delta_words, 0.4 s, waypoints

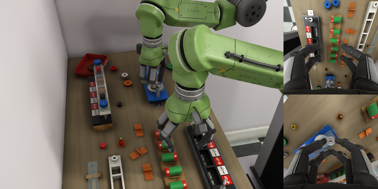R 19 595 743, 0 100 0, -43 0 -90, 17, tips 18 -16 146, 18 17 146, -18 6 146, -18 -5 146. L 86 533 441, 0 100 0, -99 0 -17, 55, tips 18 36 146, 18 -36 146, -18 -36 147, -18 36 146. Base. Camera 683, -2 66 75, 100 3 0

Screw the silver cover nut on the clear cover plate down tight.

R right 0 tipaway 0 open 11t500493500i500507500m500509500r500491501 L right 0 open 1t500500500m500500500 B500500500
